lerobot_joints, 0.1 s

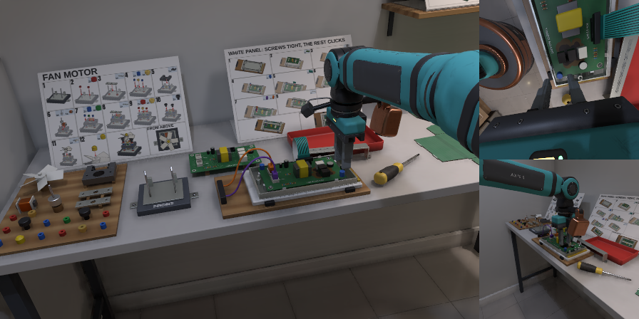R joints -11 -4 105 0 79 88, 600 101 90, 0 0 -100, 97 22 0, 32. Camera -210 266 566, 86 9 -50, 5 -100 -8
{"j1.pos": -10.7, "j2.pos": -4.3, "j3.pos": 105.4, "j4.pos": -0.2, "j5.pos": 78.9, "j6.pos": 87.8, "grip.pos": 29}

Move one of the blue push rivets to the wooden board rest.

{"j1.pos": -10.7, "j2.pos": -4.2, "j3.pos": 105.8, "j4.pos": -0.2, "j5.pos": 78.5, "j6.pos": 87.9, "grip.pos": 29}
